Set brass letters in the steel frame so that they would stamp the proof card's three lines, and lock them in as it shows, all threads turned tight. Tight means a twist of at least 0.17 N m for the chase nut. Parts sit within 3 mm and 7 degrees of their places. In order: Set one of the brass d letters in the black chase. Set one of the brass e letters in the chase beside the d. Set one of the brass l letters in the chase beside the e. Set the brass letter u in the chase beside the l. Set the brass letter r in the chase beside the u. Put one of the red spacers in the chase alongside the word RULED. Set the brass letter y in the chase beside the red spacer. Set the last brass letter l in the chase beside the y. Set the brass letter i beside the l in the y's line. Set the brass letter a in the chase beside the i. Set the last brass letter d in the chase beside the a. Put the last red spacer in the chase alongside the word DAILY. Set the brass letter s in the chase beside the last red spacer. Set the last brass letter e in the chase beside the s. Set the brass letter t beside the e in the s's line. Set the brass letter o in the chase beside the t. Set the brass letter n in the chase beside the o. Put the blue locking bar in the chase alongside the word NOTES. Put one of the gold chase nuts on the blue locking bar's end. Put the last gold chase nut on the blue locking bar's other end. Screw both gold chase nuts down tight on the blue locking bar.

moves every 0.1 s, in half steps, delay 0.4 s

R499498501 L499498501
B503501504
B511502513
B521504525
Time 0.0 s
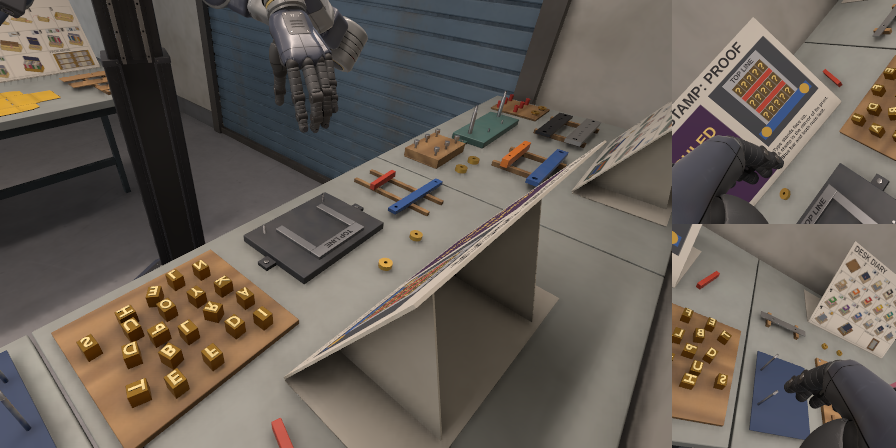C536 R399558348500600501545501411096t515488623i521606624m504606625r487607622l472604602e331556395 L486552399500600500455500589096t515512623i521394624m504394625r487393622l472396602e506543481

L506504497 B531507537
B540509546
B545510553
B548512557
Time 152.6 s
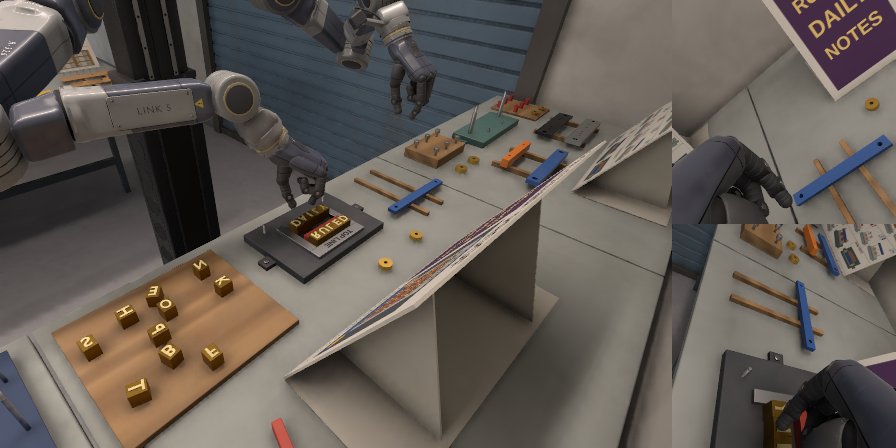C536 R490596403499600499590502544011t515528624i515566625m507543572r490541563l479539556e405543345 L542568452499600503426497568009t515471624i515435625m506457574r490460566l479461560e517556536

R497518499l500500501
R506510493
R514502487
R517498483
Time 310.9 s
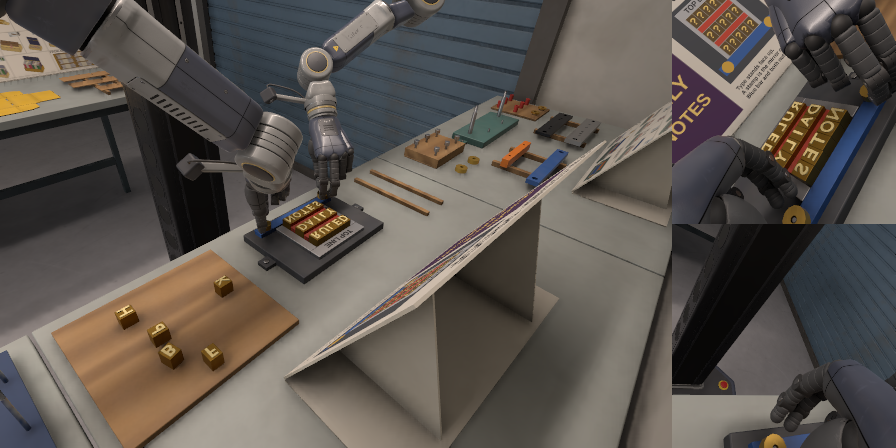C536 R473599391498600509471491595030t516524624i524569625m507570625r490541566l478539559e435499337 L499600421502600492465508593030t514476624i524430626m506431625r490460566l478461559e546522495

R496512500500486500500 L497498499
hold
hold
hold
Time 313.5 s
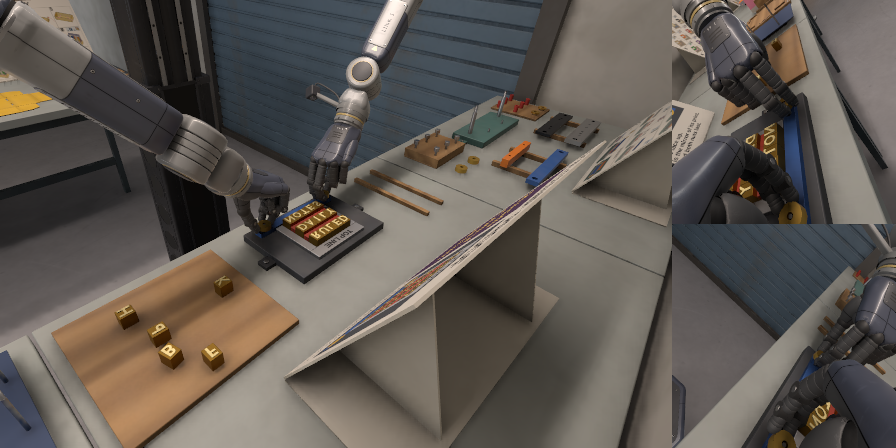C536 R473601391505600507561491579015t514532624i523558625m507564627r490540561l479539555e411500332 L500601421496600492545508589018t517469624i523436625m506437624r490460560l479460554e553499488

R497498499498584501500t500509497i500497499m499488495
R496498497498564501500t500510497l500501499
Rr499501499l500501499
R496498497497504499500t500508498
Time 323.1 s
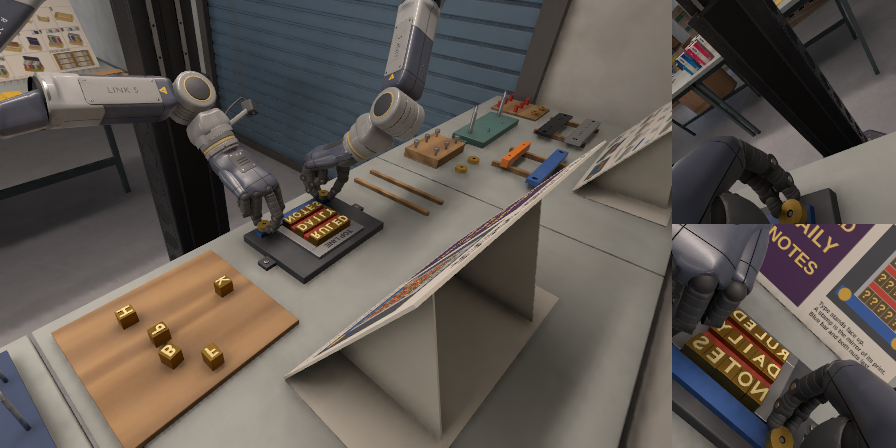C536 R473601392507600496580492440014t512534624i525561625m507566626r490543555l478542551e393543354 L500602420492600504590509457014t518467624i525436626m505440624r490457556l478458550e547503455

R497498499500508500500 L499498503500508500500t496476490
R499498498500518500500 L499498503500516500500
R499500498498522501500 L499498503500520500500
R497500499497524499500t508527488 L500498504500522500500
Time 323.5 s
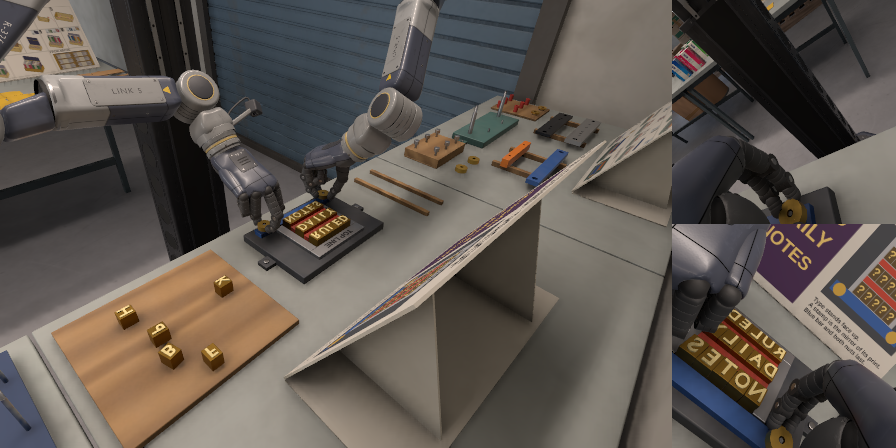C536 R473602392507600495578492438014t512534624i524561625m508566626r490543555l478542551e393545355 L500602420492600504588509454014t519467624i525436626m505440624r490457556l478458550e546502454

R496498497499524498500 L502500504500522500500
R498498496500524500500 L502498504500524500500
R499500498498524501500 L502498504500524500500t495476490
R498498496498524501500 L502500504502524499500e490512487
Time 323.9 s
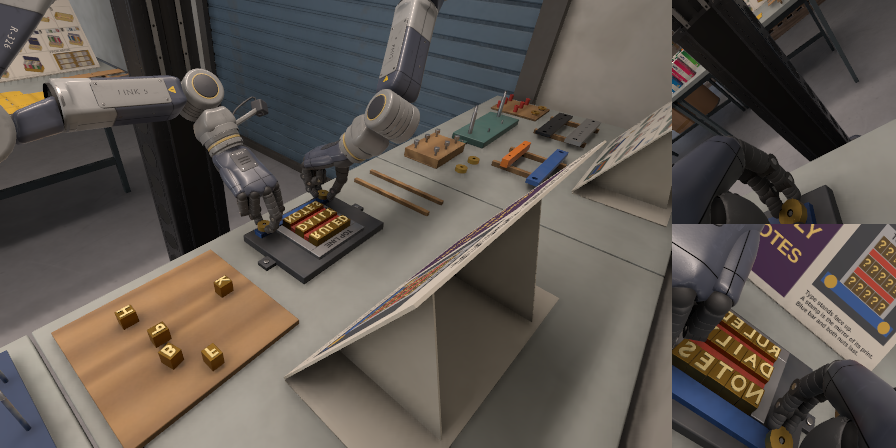C536 R473602392506600495572492431015t513534624i524561625m508566625r490543555l478542551e393548359 L500601420493600505584509446013t518467624i525436626m505440624r490457556l478458550e545502452

R498498496498524501500 L502498504501524497500e492518493
R498500496500524500500 L502498504499522498500
R496498497500516500500t509527489m497483493 L502500504500516500500t494477490
R496498497498508501500
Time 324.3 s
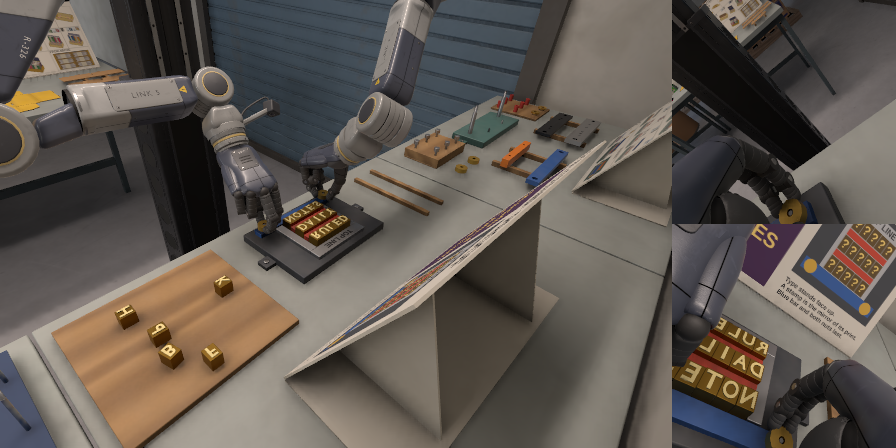C536 R473602392505600494559492420015t514534624i524561625m508566626r490543555l478542551e395553366 L500602420493600506574509433013t518466624i525436626m505440624r490457556l478458550e543503447

hold
hold
R496498497500508500500 L503498505499508498500t493477490
R496498497500516500500 L503498505499514498500
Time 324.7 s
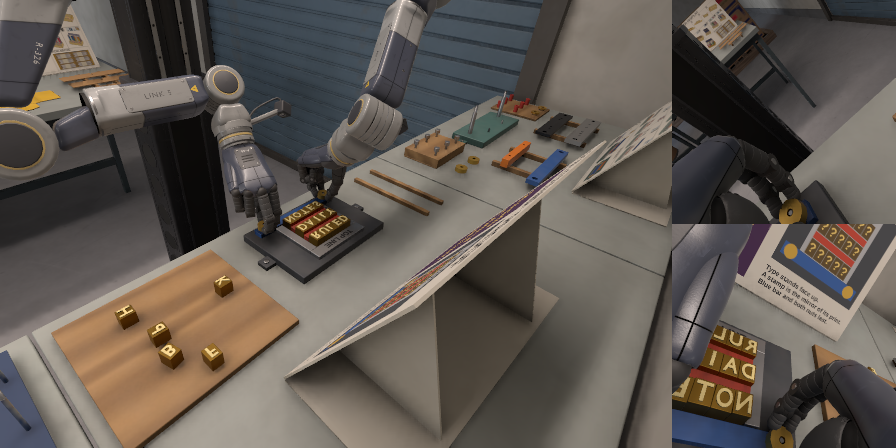C536 R473601392504600494547492412015t514534624i524561625m508566626r490543555l478542551e396557371 L500602420494600507563509423013t518466624i525436626m505440624r490457556l478458550e541505445

R498498496497520499500 L502498504500518500500
R498500496497520499500 L502498504502520499500
R498500496498520501500t507528488m501486493 L503498505502520499500
R498498496500520500500 L504498505500520500500
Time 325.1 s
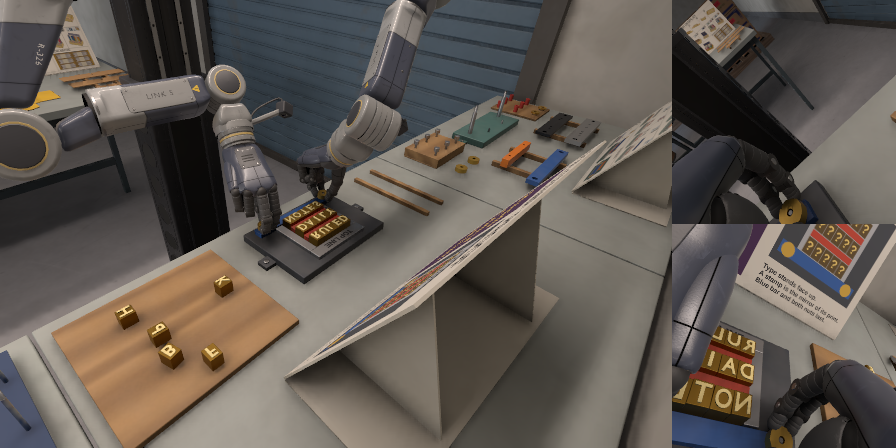C536 R473601392504600493545492411014t515534624i524561625m505566625r490543555l478542551e396558373 L500602420494600507562509422013t518467624i525436626m505440624r490457556l478458550e541505445

R498498496500522500500 L504498505500522500500t493476490
R498500496498520501500 L504498505501520497500
R498500496498514501500 L504498505501514497500
hold
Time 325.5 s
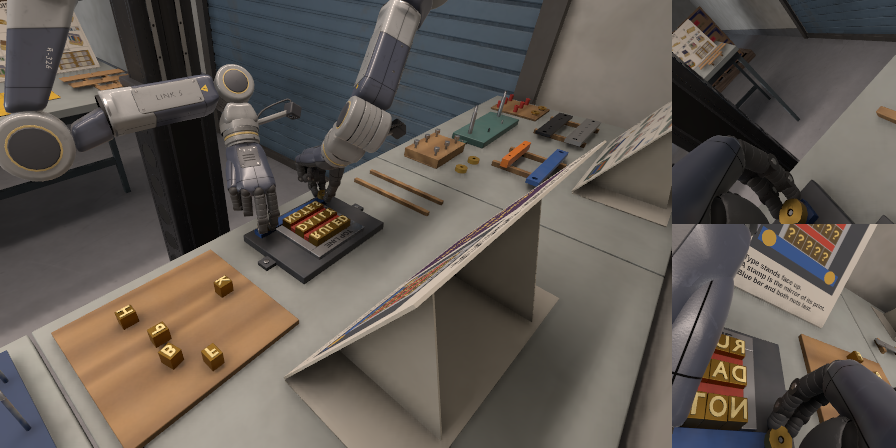C536 R473602392503600492533492406014t514534624i524561625m505565625r490543555l478542551e397561379 L499602419495600508551509415013t517467624i525436626m505441624r490457556l478458550e539505442

Lt492476490
Rt511528488m499484493 Lt497477491i496519493m501508497
Lt504485495i497515495m500506498
Lt506502502i499503499m500500499
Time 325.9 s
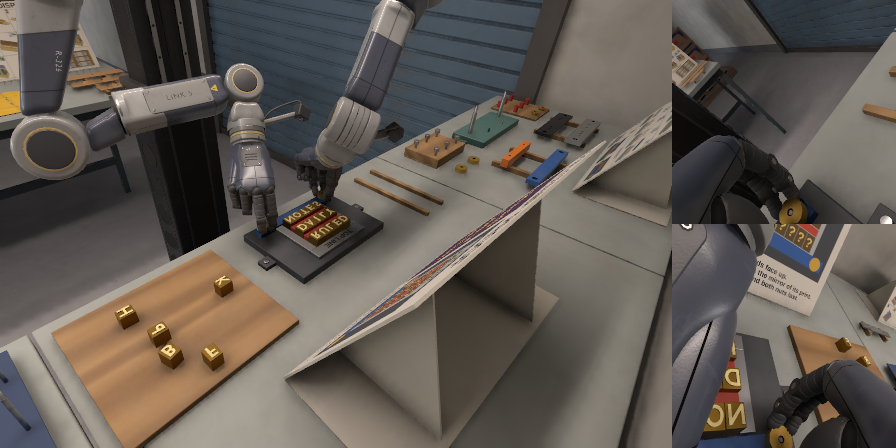C536 R473602392502600492521492403014t513534624i525561625m507565625r490543555l478542551e399563385 L499602419497600508541509409014t517467624i525436626m505441624r490457556l478458550e537504439

Lt505509503i501497500m500497500
Lt505510503i501496500m500496500
Lt505510502i500496500m500495500
Rt512528488i497489496 Lt504507501i500495500m500495500
